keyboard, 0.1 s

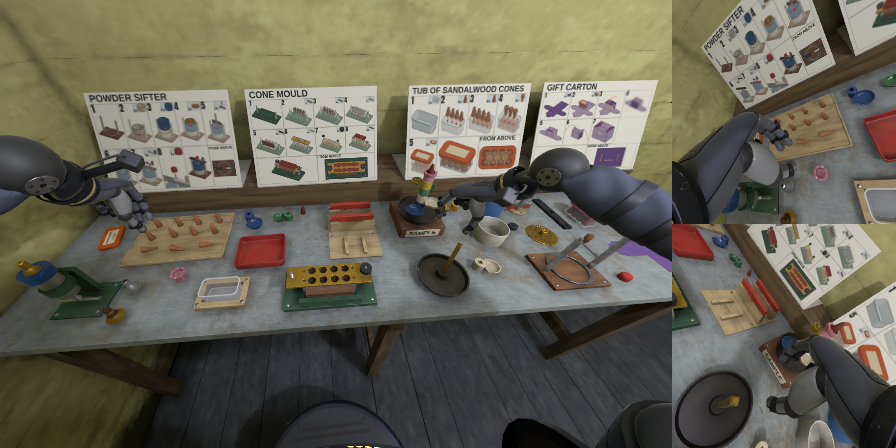R 300 396 410, -1 100 0, -55 0 83, 55, tips 15 12 125, 23 82 126, 7 82 125, -10 40 66, -22 39 60. L -422 340 350, 0 100 1, 42 1 -91, 22, tips 15 -29 124, 24 -65 126, 6 -66 125, -10 -40 66, -21 -39 59. Base. Camera 549, 0 70 71, 100 0 0

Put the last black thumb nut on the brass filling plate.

R> d22 f4 w9 e4
